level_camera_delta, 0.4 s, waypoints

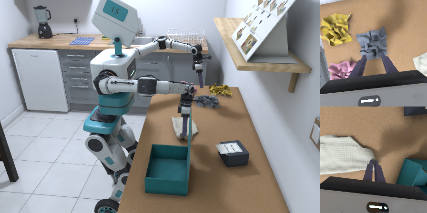R 141 822 1232, -3 98 -18, -10 -18 -98, 7. L 301 731 1727, 20 98 -2, -11 0 -99, 56. Base. Camera 1673, 0 47 88, 100 0 0

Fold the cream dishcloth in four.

R499501492500500500497 L500500500
